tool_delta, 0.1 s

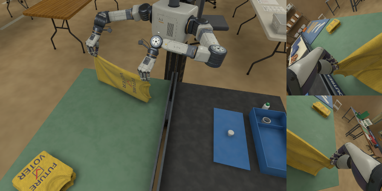R -336 721 1111, 0 100 0, -61 0 -79, 0, tips 15 42 125, 22 53 126, 4 52 127, -12 47 122, -28 49 110. L -1 720 854, 1 100 0, 61 0 79, 0, tips 17 -39 126, 21 -53 126, 3 -50 126, -12 -47 122, -28 -49 110. Camera 1769, 0 71 70, 100 0 0

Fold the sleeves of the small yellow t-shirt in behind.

R500531529499500500500t506544474i496475487m501486492r500501500l500500500 L500469529501500500500t505454472i496528485m503514492r500500500l500500500
